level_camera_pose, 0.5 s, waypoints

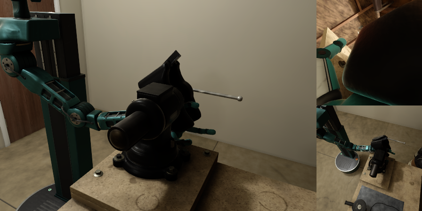R 141 349 671, 61 -34 -71, -76 -49 -42, 118, tips 0 -69 152, 59 34 153, -56 32 153. Camera 1372, 1 38 92, 100 -3 0
R535587418561466429424451458118t500500500i500500500m500500500

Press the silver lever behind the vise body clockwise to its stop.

R535587418563469429426446459112t500505500i496498500
